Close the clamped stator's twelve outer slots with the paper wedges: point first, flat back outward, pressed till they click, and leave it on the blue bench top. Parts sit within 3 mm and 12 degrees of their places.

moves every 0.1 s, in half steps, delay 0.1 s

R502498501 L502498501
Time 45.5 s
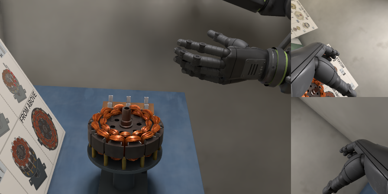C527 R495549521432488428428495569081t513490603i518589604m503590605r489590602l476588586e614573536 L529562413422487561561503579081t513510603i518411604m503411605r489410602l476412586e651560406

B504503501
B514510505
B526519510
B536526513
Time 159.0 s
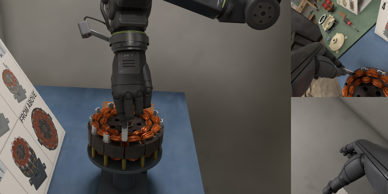C527 R465549495437488423423495564081t513490603i518589604m503590605r489590602l476588586e582574517 L500594399508599509496492600000t512466605i514455606m506463556r492466550l482466545e522495375

hold
L503498503496498500500
L503498510487494499500
L504498512485492500500
hold
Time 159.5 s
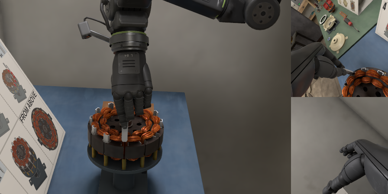C527 R465549495437488423423495564081t513490603i518589604m503590605r489590602l476588586e582574517 L500595400508600505495495600000t512466605i514455606m506463556r492466550l482466545e520496377

L502502505
L503506503
L504510501498500499500
L504512501
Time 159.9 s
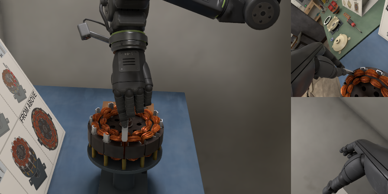C527 R464549495437488423423495564081t513490603i518589604m503590605r489590602l476588586e582574517 L500595401508600502493499600000t512466605i514455606m506463556r492466550l482466545e519497379

L502514501t502490497r499499500
L502514501
L502512501
L502512501
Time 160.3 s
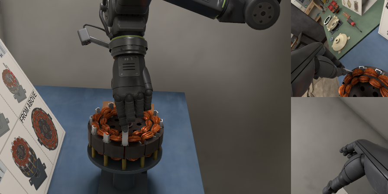C527 R464549495437488423423495564081t513490603i518589604m503590605r489590602l476588586e582574517 L500598401508600501493500600000t512466605i514455606m506463556r491465550l482466545e519499380

L502512501
L501514503
L501514503
L502512505
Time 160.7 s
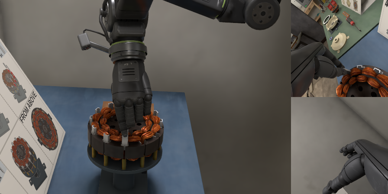C527 R465549495437488423423495564081t513490603i518589604m503590605r489590602l476588586e582574517 L500600401508600501493499600000t512466605i514455606m506463556r491465550l482466545e519501381

L503510503
L503506503
hold
hold
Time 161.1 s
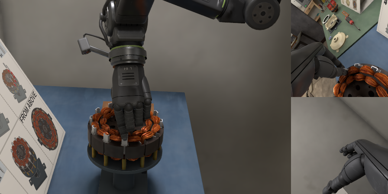C527 R464549495437488423423495564081t513490603i518589604m503590605r489590602l476588586e582574517 L500602401508600501493499600000t513466605i514455606m506463556r491465550l482466545e518502381

hold
L502502501t501495499i500504499
L502506501t500499500i500501500
Lt500501500i500499500
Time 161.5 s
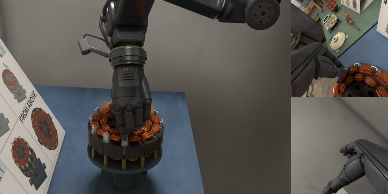C527 R464549495437488423423495564081t513490603i518589604m503590605r489590602l476588586e582574517 L500602401508600501493499600000t512466606i514455606m506463556r491465550l482466545e518502382

Lt500501499i500498500
Lt500502499i500498500
L503498503t500503499i499497500
L503492503t501507499i499491499m500500502r500500502l500500501
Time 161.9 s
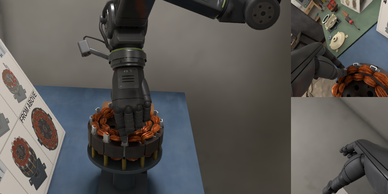C527 R465549495437488423423495564081t513490603i518589604m503590605r489590602l476588586e582574517 L500603401508600501493499600000t512468605i514454606m506463556r491465550l482466545e518503382

L504488501t500511499i498483498m500500504r500502503
L502484494t500508500i499487497m500500505
L503484488t500504500i500495499m500500504r500501503l500500501
L503488482i500502501l500500501e504486491
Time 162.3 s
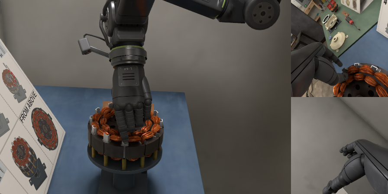C527 R464549495437488423423495564081t513490603i518589604m503590605r489590602l476588586e582574517 L500601401508600501493499600013t512478604i512441604m506464560r491467552l482466546e519501380

L505496478m500500502l501502503
L504500480r500500502
L503504486
L503508493l500500501
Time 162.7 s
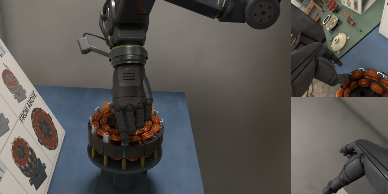C527 R464549495437488423423495564081t513490603i518589604m503590605r489590602l476588586e582574518 L501600398508600501493499600011t513477604i512444606m506464562r491467555l482468549e520500379

L502512494
L501512496
L503512499l500500501
Lt500499500
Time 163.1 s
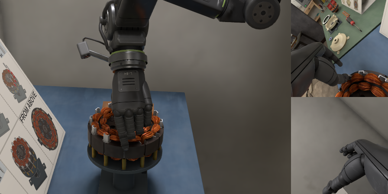C527 R465549495437488423423495564081t513490603i518589604m503590605r489590602l476588586e582574518 L501602397508600501493499600011t512478604i512444606m506464562r491467556l482468549e520501379

hold
hold
hold
L503490499
L503472503499504502500t501500501
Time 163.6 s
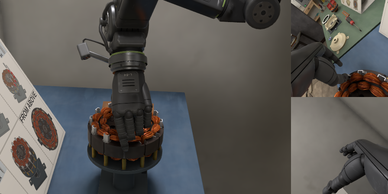C527 R465549495437488423423495564081t513490603i518589604m503590605r489590602l476588586e582574518 L501602397508600502493499600010t512477604i512444606m506464562r491467556l482468550e520501379

L503452525501520503500
L503438551502542501500
L503444572504566501500e489452528
Re499496504 L503458583504586501500e486458535
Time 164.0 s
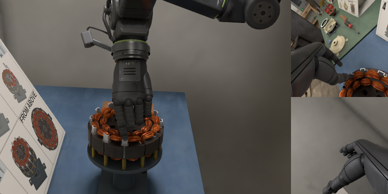C527 R464549495437488423423495564081t513490603i518589604m503590605r489590602l476588586e582574517 L500595401508600501507498600011t513477605i512444606m506464562r491467556l482468550e519495379

L502472585506596500500e485466542
L502482585507602499500
L504494586507604499500
L503500588507604499500e496510511
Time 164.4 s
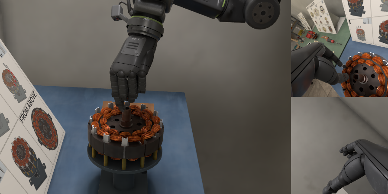C527 R464549495437488423423495564081t513490603i518589604m503590605r489590602l476588586e582574518 L500591415508600500556495582010t513477605i512444606m506464562r491467556l482468550e517490385

L503508588506604496500e500530494
L503512588506604496500e507544473
Re497496501 L502516585506604496500e513558462
L501520584506604496500e518570460
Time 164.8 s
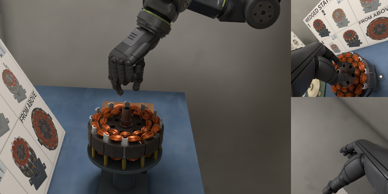C527 R465549495437488423423495564081t513490603i518589604m503590605r489590602l476588586e582574518 L500592429510599498592491537010t513477605i512444606m506464562r491467556l482468550e518496383

L502526581504604495500e522574457
L501534578504604495500e522576468
L501542574504604495500e518572481
L498548568502604494500e509556499
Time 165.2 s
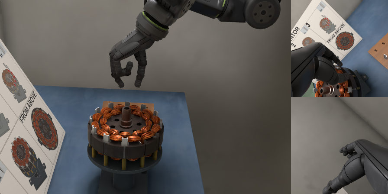C527 R465549495437488423423495564081t513490603i518589604m503590605r489590602l476588586e582573517 L501597442512599493597487480010t513477605i512444606m506464562r491467556l482468550e520507379

L500556565502604494500e498542521
L501560563500604494500e489532539
L502564559499604493500e484530556
L502564559499602493500e479526573
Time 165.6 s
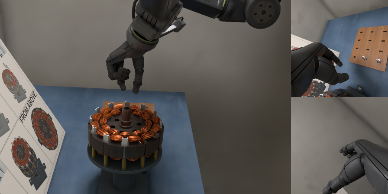C527 R464549495437488423423495564081t513490603i518589604m503590605r489590602l476588586e582573517 L501606452510598486569483430010t513477605i512444606m506464562r491467556l482468550e519513384

L502564555500596496500e477520588
L499562551499588497500e479518595
L498564547500576500500e494544579
L497570540500558500500e512574556
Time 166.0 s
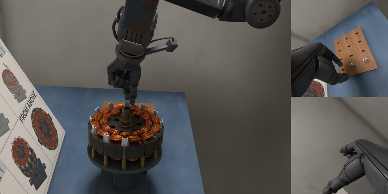C527 R464549495437488423423495564081t513490603i518589604m503590605r489590602l476588586e583573517 L501617461505598480523479405010t513477605i512444606m506464562r491467556l482468550e516517398

L500570528500540500500
L503562514
L502542505
L502524501
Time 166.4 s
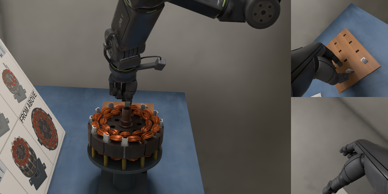C527 R464549495437488423423495564081t513490603i518589604m503590605r489590602l476588586e583574517 L500628465501598479502479402010t513477605i512444606m506464562r491467556l482468550e519529403

hold
hold
hold
L503498499
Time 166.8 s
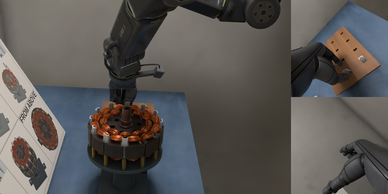C527 R464549495437488423423495564081t513490603i518589604m503590605r489590602l476588586e582574517 L500630465500598479501479402010t513477605i512444606m506464562r491467556l482468550e519530404

L503500499t500495500i501504500
L504506500t500493499i501506500
L504514500502500501500t500493499
L504516501t499494500i500506500
Li500506500
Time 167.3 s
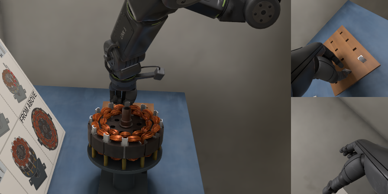C527 R464549495437488423423495564081t513490603i518589604m503590605r489590602l476588586e582574517 L500632465500598479501479402001t513470604i513450606m506464562r491467556l482468550e520532404

Lt500496500i501506500
L503502499t500494499i501506499
Lt501495498i501505498
Lt501493497i501507497m500500498r500500498l501499498
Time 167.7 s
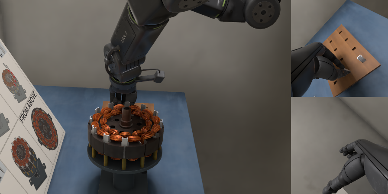C527 R465549495437488423423495564081t513490603i518589604m503590605r489590602l476588586e582574517 L500633465500598480501480402000t512467605i514454606m506464562r491467556l482468550e521532404

Lm500500497
L503496499t501493498r500500497
L503484499i501506498m500500497l500500498
L503468499500502500500m500500497r500500497l500500498
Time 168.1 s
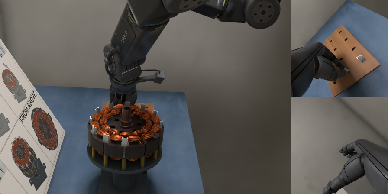C527 R464549495437488423423495564081t513490603i518589604m503590605r489590602l476588586e582574517 L500632465500598480501480402000t512466604i514455605m506464559r491467553l482467547e520532404

L504444495500506500500
L505422487500516500500e480442468
L508402471500540500500m500499498r500499499l500499499
L511392457500568500500
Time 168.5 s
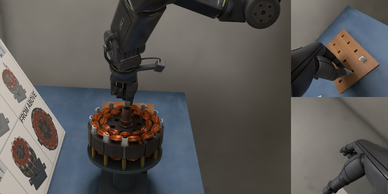C527 R464549495437488423423495564081t513490603i518589604m503590605r489590602l476588586e582573518 L500622463498598480493480402000t513466604i514455605m506463557r492467551l482467546e518524399

L514390445501590498500
L514392439499604497500e500452446
L514394439498610499500r500499499e500450457
L515398437496612500500e497444469
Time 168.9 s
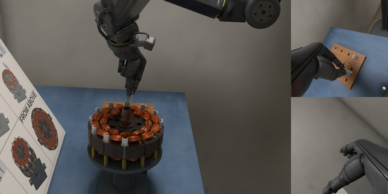C527 R465549495437488423423495564081t513490603i518589604m503590605r489590602l476588586e583574518 L502605454487598483445479419000t512466604i514455605m506462555r492466550l482466545e518515389

L514402432495612502500e499440471
L515410424492612503500
L516422412494612504500
L516434401494610504500e517450453
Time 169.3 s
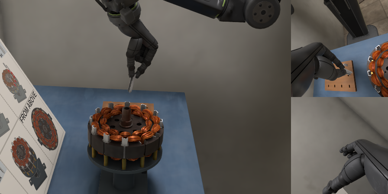C527 R464549495437488423423495564081t513490603i518589604m503590605r489590602l476588586e582574518 L504590443476597492409475467000t512466604i514455605m506462555r492465550l482466545e518506382

Re497498503 L518450391495610502500e519446452
L518462386496610500500e522440457
L517474384494610493500e519438464
L514484385490610487500e517442474
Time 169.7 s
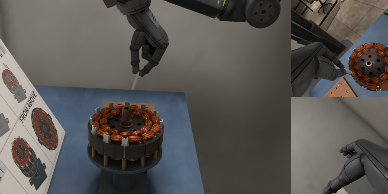C527 R465549495437488423423495564081t513490603i518589604m503590605r489590602l476588586e582573518 L506583425474596507407473526000t512466604i514455605m506462555r492465550l482466545e522496374

L515504388484608481500e509462489
L514524396479602477500e496476509
L511542409478584480500e486486524
Re497498503 L509554428481560484500
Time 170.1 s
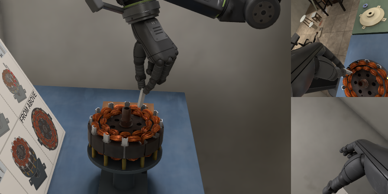C527 R464549495437488423423495564081t513490603i518589604m503590605r489590602l476588586e582573518 L509586408489599509434486574000t512466604i514455605m506462555r492465550l482466545e523491374

L506554453487536490500
L505548476
L504530491496508499500
hold
